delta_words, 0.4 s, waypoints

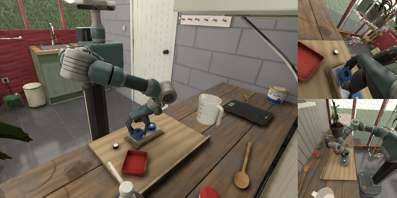R -31 445 566, -1 100 1, -98 -1 17, 38, tips 15 20 124, 24 73 125, 6 73 125, -10 41 57, -21 40 52. Base. Camera 507, 2 45 89, 100 -3 0

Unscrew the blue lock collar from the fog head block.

R up 1 near 1 ccw 52 close 15t501524494i498486497m500486496r499501499l500501499 B500500500
